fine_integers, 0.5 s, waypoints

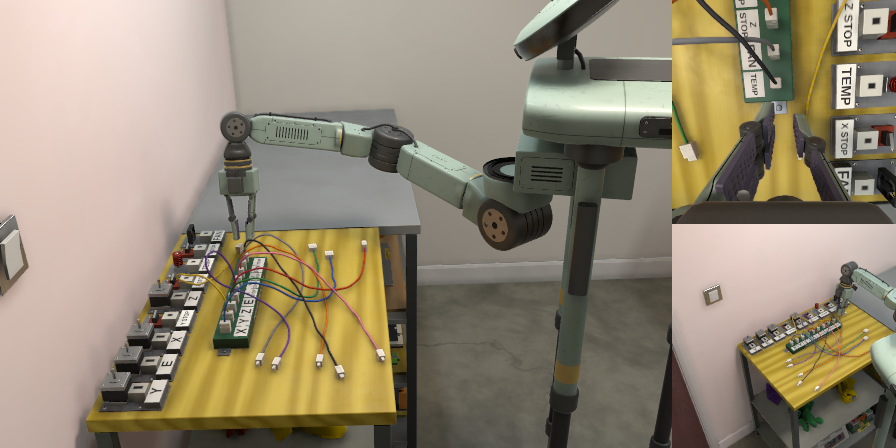R 840 -12 79, -6 20 -98, 97 24 -1, 20. Base. Camera 155 1284 754, 30 -86 -42, -95 -31 -5
83965,-1241,7949,-18319,-23250,-1805,2004,0,0,0

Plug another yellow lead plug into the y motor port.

85617,-1939,7585,-22033,-25689,4027,5003,11,-11,1
